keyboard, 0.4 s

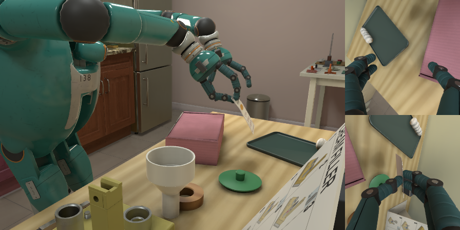R 165 203 825, 68 70 -20, 68 -71 -17, 0, tips 0 -7 145, 12 7 146, -12 7 146. L 200 229 1023, 38 84 -39, -91 42 2, 100, tips 0 59 145, 12 -58 147, -12 -58 147. Base. Camera 403, 0 30 95, 100 0 0

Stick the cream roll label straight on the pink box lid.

R> a33 w82 i2 q1 j5
